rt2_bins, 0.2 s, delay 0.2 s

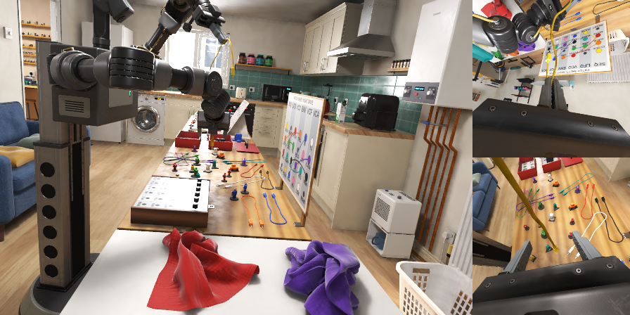R 525 -86 1013, -14 77 -62, 98 18 0, 80. L 538 -110 1345, 61 -35 -71, 50 87 0, 3. Base. Camera 716 -1257 1215, -8 97 -23, 99 10 10

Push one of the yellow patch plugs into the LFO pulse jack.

0 128 128 128 129 127 128 162 128 128 128 128 128 128 255 128 128 128
